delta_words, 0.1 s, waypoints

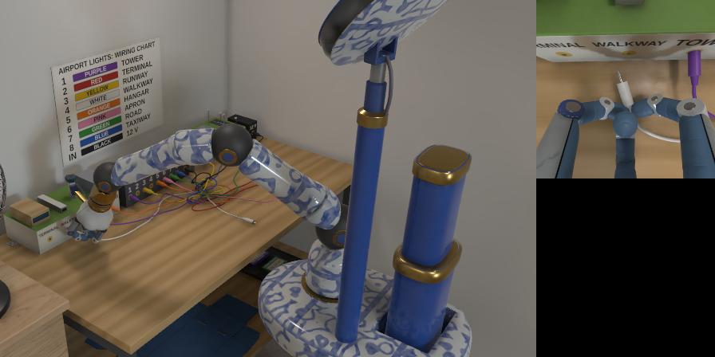R -448 940 1411, -37 89 26, 87 23 44, 10, tips 0 -4 130, 12 9 132, 17 -10 95. Base. Camera 960, 2 46 89, 100 -4 0

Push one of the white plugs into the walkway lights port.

R left 4 away 6 cw 4 close 10t500503497i497495497m500500500 B500500500
